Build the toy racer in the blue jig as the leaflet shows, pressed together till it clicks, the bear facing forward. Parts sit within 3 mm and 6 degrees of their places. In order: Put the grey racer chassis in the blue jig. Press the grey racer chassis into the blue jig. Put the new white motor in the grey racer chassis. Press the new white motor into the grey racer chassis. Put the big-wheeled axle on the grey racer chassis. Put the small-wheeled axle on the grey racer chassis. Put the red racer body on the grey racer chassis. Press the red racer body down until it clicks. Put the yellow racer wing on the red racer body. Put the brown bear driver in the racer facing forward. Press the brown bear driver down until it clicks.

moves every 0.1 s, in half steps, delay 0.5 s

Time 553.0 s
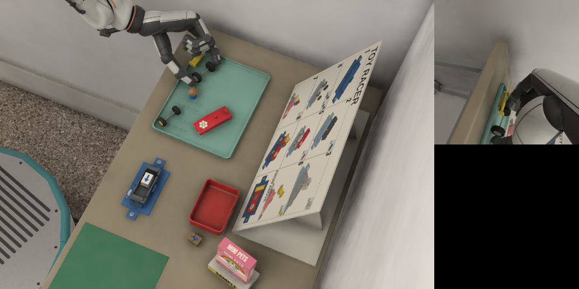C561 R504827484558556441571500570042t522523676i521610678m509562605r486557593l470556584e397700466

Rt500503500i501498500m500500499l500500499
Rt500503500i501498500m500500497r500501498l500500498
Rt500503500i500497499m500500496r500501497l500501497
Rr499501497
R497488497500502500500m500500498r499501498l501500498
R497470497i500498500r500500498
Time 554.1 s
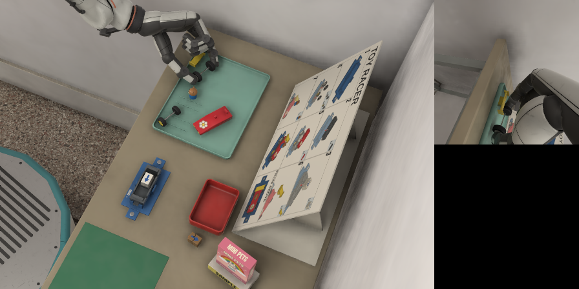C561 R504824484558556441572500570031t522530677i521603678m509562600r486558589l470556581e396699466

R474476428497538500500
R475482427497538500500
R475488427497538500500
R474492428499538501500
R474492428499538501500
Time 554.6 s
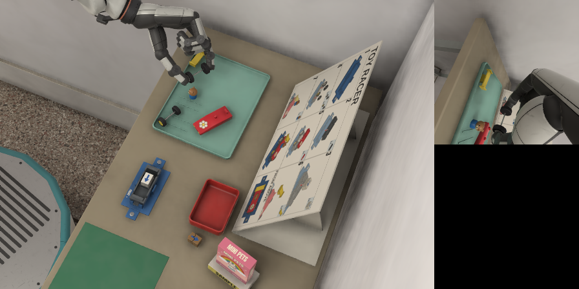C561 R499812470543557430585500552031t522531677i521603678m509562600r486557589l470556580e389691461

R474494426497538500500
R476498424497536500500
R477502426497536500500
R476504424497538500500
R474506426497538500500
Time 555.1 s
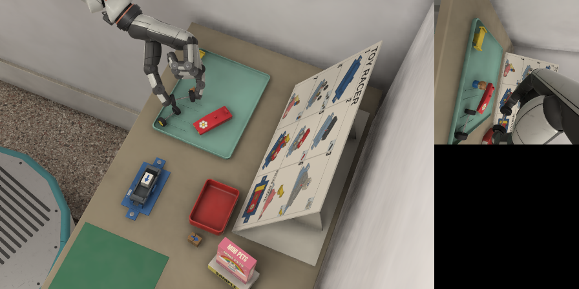C561 R491809450516557420598500520031t522531677i521603678m509562600r486557589l470556580e389690459

R476510424497536500500t499503500m500500499
R475518427499534501500
R477526431499532501500
R482534446497526500500
R490542469497516500500
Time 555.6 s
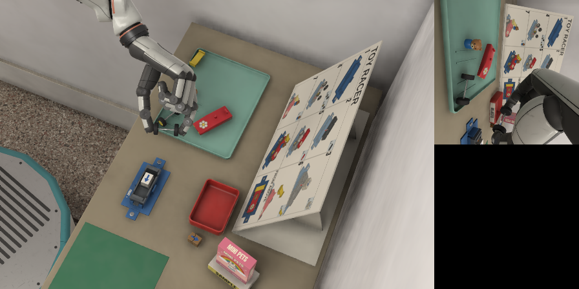C561 R483810429488557419599500486031t522531677i521603678m509562600r486557589l470556580e394693455

R495534486
R497514497
hold
hold
hold
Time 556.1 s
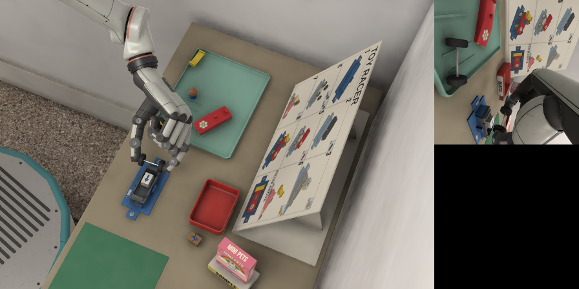C561 R477818414468556424592500461030t521531677i521603678m509562599r486557589l470556580e402699452

R500504500501502499500
R500510500500504500500
R499516499
R497520500
R497518500
R500512500501500499500
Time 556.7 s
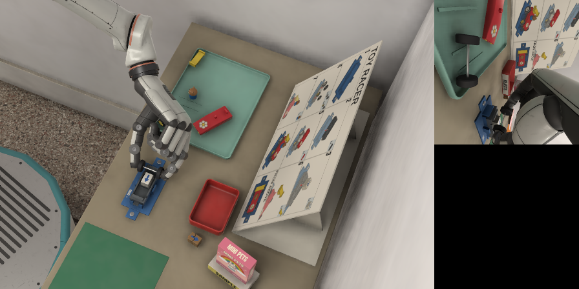C561 R477820414467556424592500461030t521531677i521603678m509562599r486557589l470556580e404701453

R500504500
hold
hold
hold
hold
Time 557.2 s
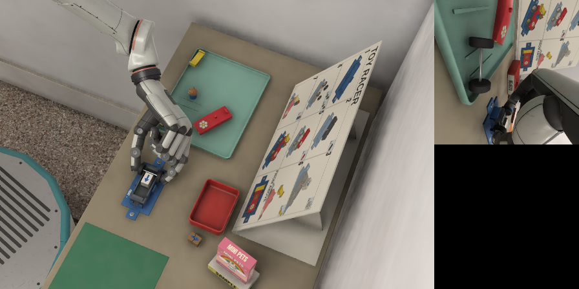C561 R477825414466556424591500459030t521531677i521603678m509562599r486557589l470556580e407704453

R497498500
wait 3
Rt500501500i500499500
Rt500501500i500499500
Rt500499500i500501500
Rt500498500i500502500
R497500500t500497500i500503500
Rt500497500i500503500
R497498500t500493500i500505500m500500503r500500502l500500502
Rt501494500i500503500m500500504r500500503
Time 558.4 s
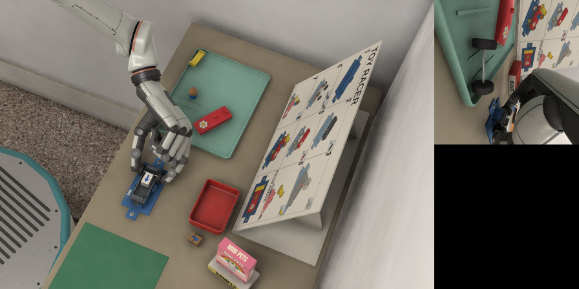C561 R477826414466556425591500459030t521531677i521604678m509562599r486557589l470556580e406704453

Rm500500504r500500503l500500503
Rm500500503r500500503
Rl500500502
hold
hold
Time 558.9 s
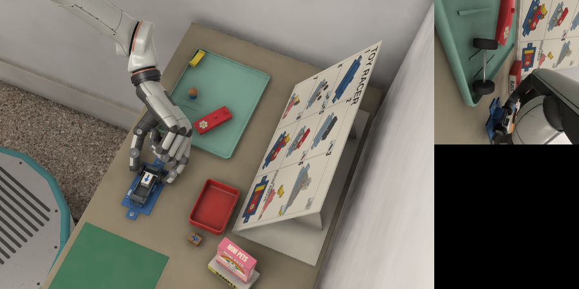C561 R477826414466556425591500459039t520525677i521609678m509562601r486557590l470556581e406704453

hold
R499488501
R497472503500496497500
R497460511497488494500
R498458524495474494500
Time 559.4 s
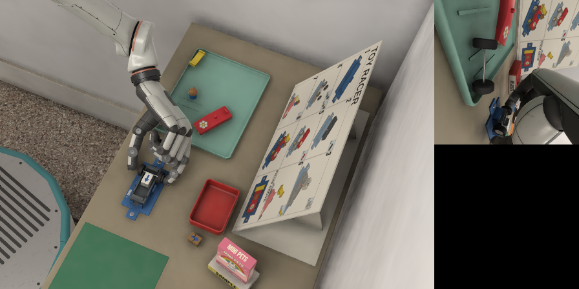C561 R477826414466556425591500459042t522523677i521610678m509562605r486557594l469556584e406704453

R499464537493462496500
R497472544492454497500
R497480549492448497500
R497486555494444497500
R498490557499444499500
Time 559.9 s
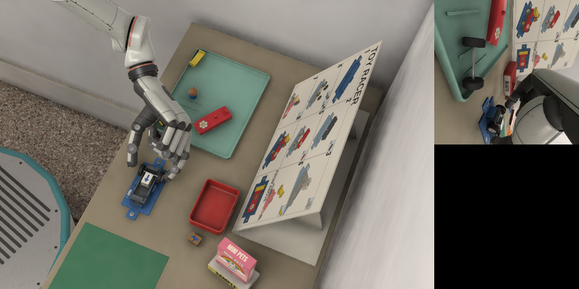C561 R478820416473556422594497466042t521523677i521610678m509562605r486557594l469556584e401698454

R498494557500444500500
R501498559503442503500
R502502561504444504500
R504506557505450506500
R505514553505454509500
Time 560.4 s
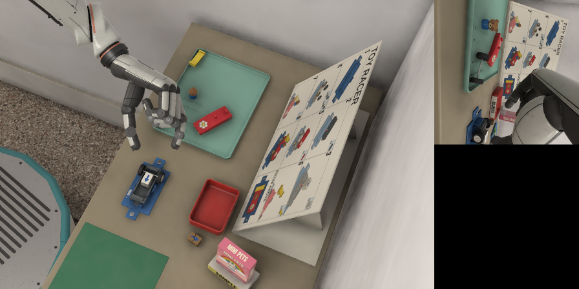C561 R480813429514551415599493513042t521523677i521610678m509562605r486557594l469556584e389689454

R504524540504466510500
R503534524503478509500
R503530509503490506500
R501514501
hold
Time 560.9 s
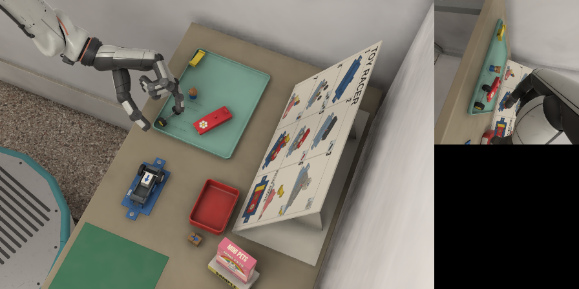C561 R482814447552552432581496559042t521523677i521610678m509562605r486557594l469556584e382684450

hold
hold
R500500500500498500500
hold
R500506497
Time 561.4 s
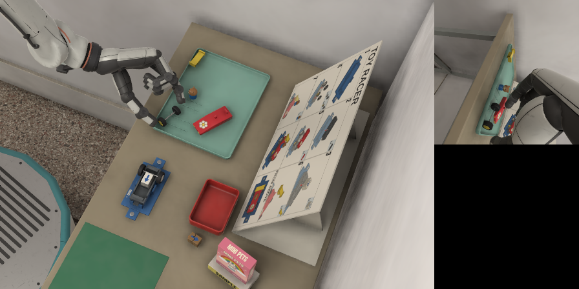C561 R483820452558556441572500570042t521523677i521610678m509562605r486557594l469556584e385686449

R503514497
R501520499
R500520500500498500500
R500516500
R499510499
R499504499
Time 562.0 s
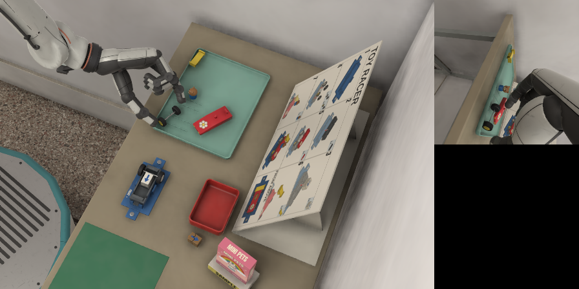C561 R484821452558556441571500570042t521523677i521610678m509562605r486557594l469556584e387687450

hold
hold
hold
Rt500507500i500494500
Rt500512500i500489500
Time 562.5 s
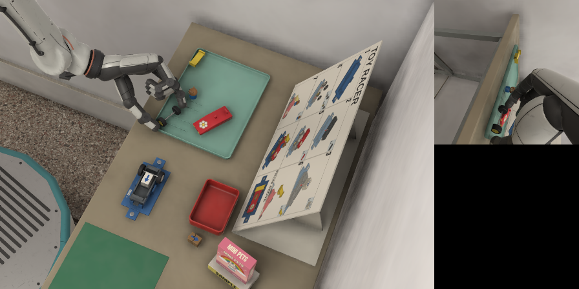C561 R484826452559556442571500571042t521523677i521610678m509562605r486557594l469556584e390689450

Rt500504500i500497500m500500499r500500499l501500499
Rt500501500i500499500m499500501r499500500l501500500
Rt500502499i501496499m499500499r500500499l501500499
Rt500503499m500500497r500500498l500500498
Rm500500496r500500497l500500497
Rt500503500r500501497
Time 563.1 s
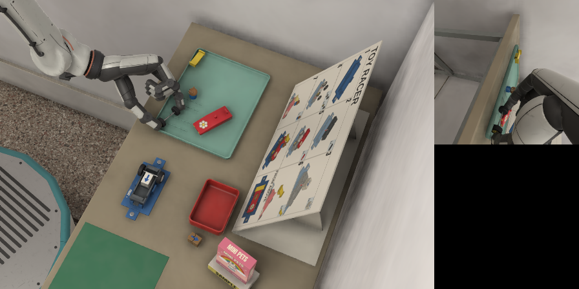C561 R484826452559556442571500571032t521530677i521604678m509562605r486557593l470556584e390689450

Rm500500498
Ri499498500r500501498l501500499
hold
R499490499500502500500
R497472497500504500500
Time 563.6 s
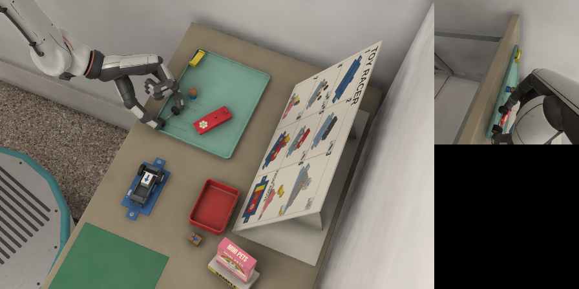C561 R484826452559556442571500571031t521530677i522602678m509562601r486557590l470556581e390689450

R495458486500510500500
R494454467500522500500
R493458449500536500500
R489466436500548500500
R487474425500554500500
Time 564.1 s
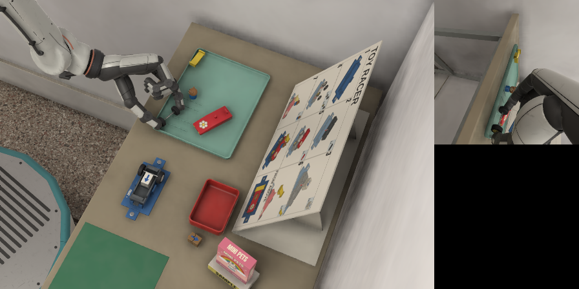C561 R484824451558556441572500570031t521530677i521603678m509562600r486558589l470556580e388688450

R486482420497558500500
R486488420497558500500
R486494417496558501500
R486496415496558501500
R487502416497558500500
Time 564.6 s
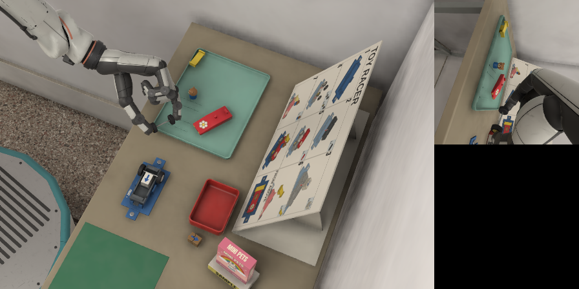C561 R480814436534558426591499541030t521530677i521603678m509562600r486558589l470556580e381683448

R487506422497552500500
R488514432497546500500
R490522446497536500500
R494530464496522501500
R496526481496510501500
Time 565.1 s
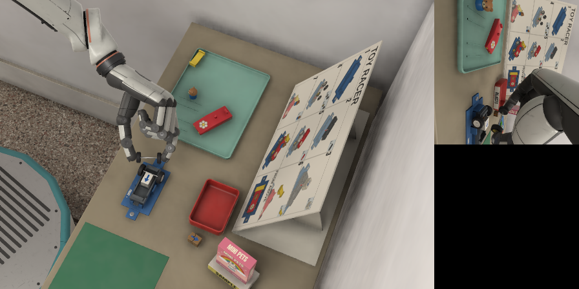C561 R475813413491558419599500488030t521530677i521603678m509562600r486558589l470556580e389688448

R497514491499504501500
hold
hold
hold
R499504501
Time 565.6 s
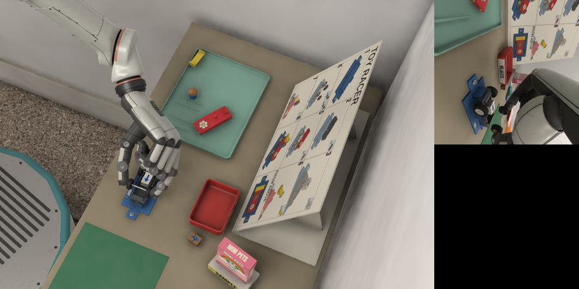C561 R472819401468557424592500461030t521530677i521603678m509562600r486558589l470556580e400695446

R499508501499498499500
R499514501
R497518500
R499516499
R500510500
R499506501501500499500
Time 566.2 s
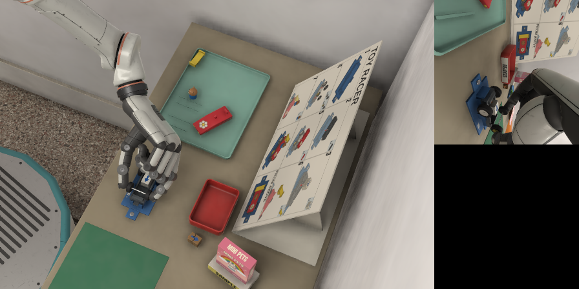C561 R472820401468556424592500461030t521530677i521603678m509562600r486558589l470556580e401696446

hold
hold
Rt500501500i501498500
Ri500499500
Rt500499500i500501500
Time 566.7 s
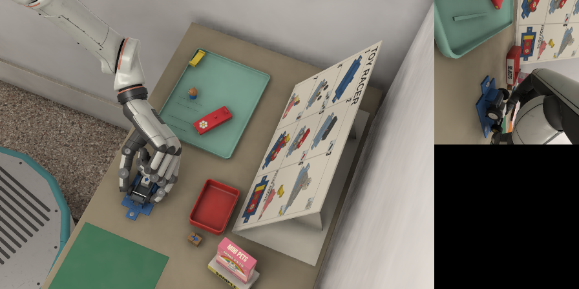C561 R472824401468556424592500462030t521531677i521603678m509562600r486558589l470556580e403699447

Rt500499500i500501500
Rt500498500i500502500
Rt500497500i500503500
R499498499t500494500i500505500m500500501r500500501l500500501
Rt500494500i500505500m500500503r500500503l500500502
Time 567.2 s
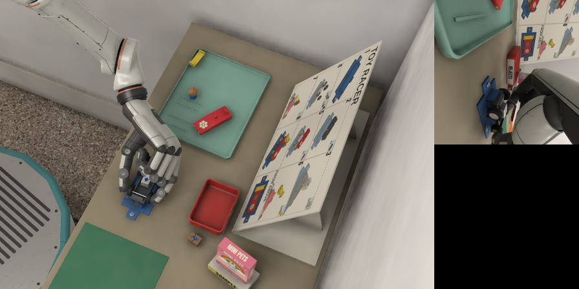C561 R472824401468557424592500462032t521530677i521604678m509562600r486558589l470556580e403699447

Ri500503500m500500504l500500503
Rm500500504r500500503
Rr500499502l500500502
hold
R499496501
R498482504497494497500r500500501
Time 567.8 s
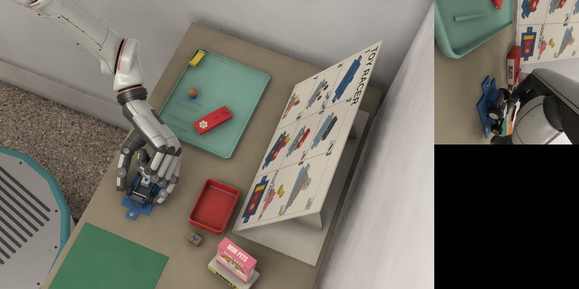C561 R472824401468557424592500462042t521523677i521610678m509562603r486558591l470556582e403699446

R500466508495488494500
R504464516490476495500
R506474521485464495500
R509482527483454494500
R510484531483446494500
R515486533488442493500
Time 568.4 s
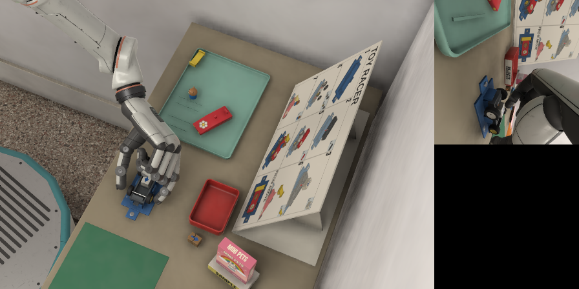C561 R472821402473556421594497466042t521522677i521610678m509562605r486557594l470556584e400696447

R516490534492440491500
R517492533499442490500
R519494532505444490500
R522494532510448490500
R522496532514450492500
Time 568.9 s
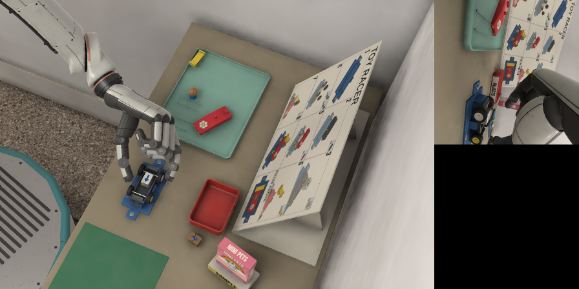C561 R478815409514544411599490511042t521522677i521610678m509562605r486557594l470556584e394691448

R523496530517450495500
R525496526517452495500
R525498526519452496500
R526500528519450496500
R530498526517448498500
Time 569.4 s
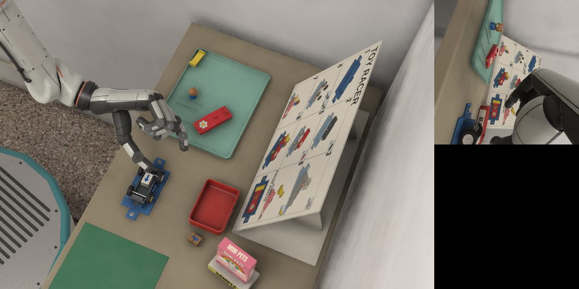C561 R486813420559544432580480557042t521522677i521610678m509562605r486557594l470556584e392688438

R529500525511448500500
R530502524507444502500
R532504525503440503500
R532504522496438504500
R530506524487440504500
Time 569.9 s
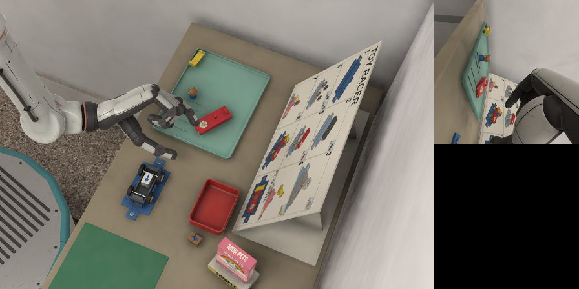C561 R495813431583548473546467582042t521522677i521610678m509562605r486557594l470556584e394691424

R530506521480442502500
R529506522474444502500
R528506521470448503500
R526510519470456503500
R521512516472464502500
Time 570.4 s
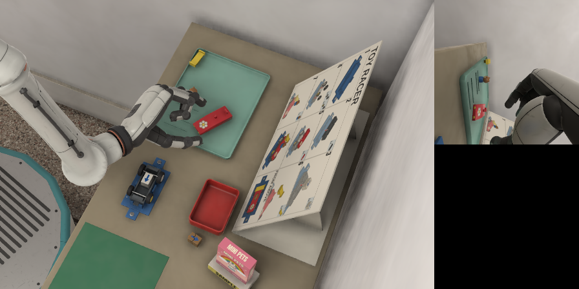C561 R503814441584551518497471596042t521522677i521610678m509562605r486557594l470556584e401699413

R514518515477472502500
R510522510484482504500
R504516504
hold
R497496500
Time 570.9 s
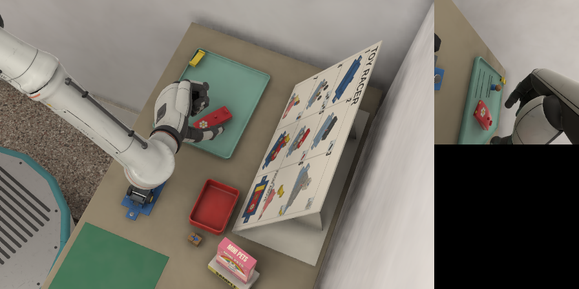C561 R509818448569560539454495589042t521522677i521610678m509562605r486557594l470556584e409707414

R499496501500500500500
hold
hold
R497506500t500504500i500497500
R497514500t500506500i500495500
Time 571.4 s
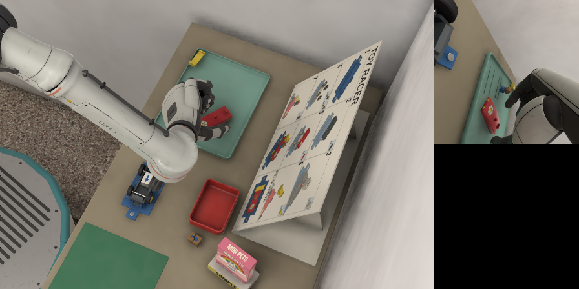C561 R511821449565564540447500585042t521522677i521610678m509562605r486557594l470556584e412710415

R497518500t500506500i500494500
R497518500t500506500i500494500
R497516500t500505500i500494500
R499510501t501511498i501489498m500500499r500500498l501500499
Rt500502500i500498500m500500501r499500500l501500500
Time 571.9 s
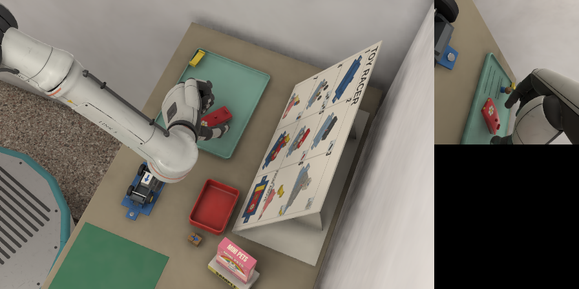C561 R511823449565564541447500585038t521526677i521608678m509562605r486557594l470556584e412711415

hold
R499498499r500500501
hold
Rt501503500i500496500
Rt500507500i500491500
